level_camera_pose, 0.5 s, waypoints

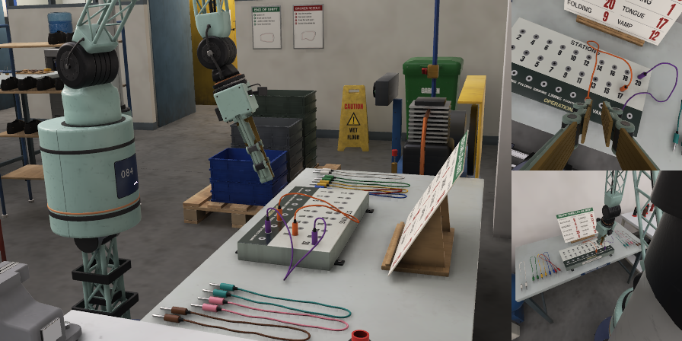R 9 442 1601, 34 93 -13, -15 -8 -99, 21. Base. Camera 633, -1 26 96, 100 4 0
R502611650534593487485492401021 B500500500

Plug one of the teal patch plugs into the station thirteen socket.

R492611604479598497474492404021
